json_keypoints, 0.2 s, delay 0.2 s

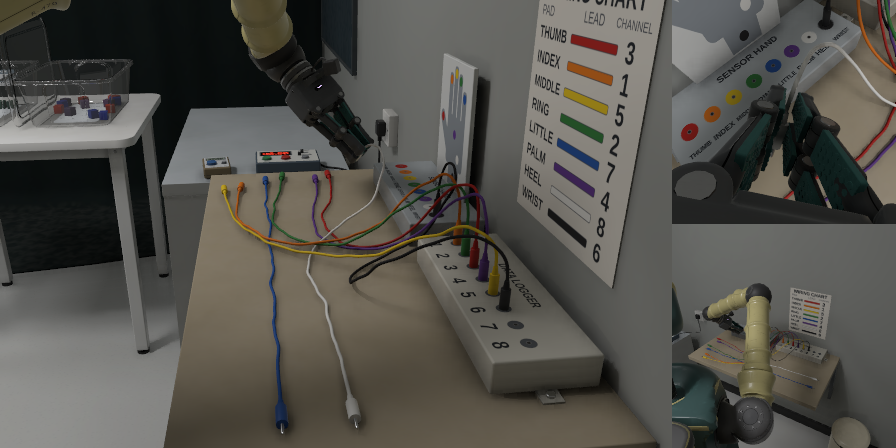R 893 -24 910, 34 -64 -68, -93 -15 -32, 10. Base. Camera 242 -920 1219, 52 76 -38, 83 -56 0
{"arm": {"points": [852.0, 53.0, 991.7, 907.2, -22.0, 914.5, 879.1, -26.6, 904.8]}, "base": [0.0, 0.0, 0.000]}

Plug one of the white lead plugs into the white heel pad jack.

{"arm": {"points": [852.9, 6.8, 972.9, 913.8, -83.0, 920.7, 895.5, -89.8, 914.9]}}
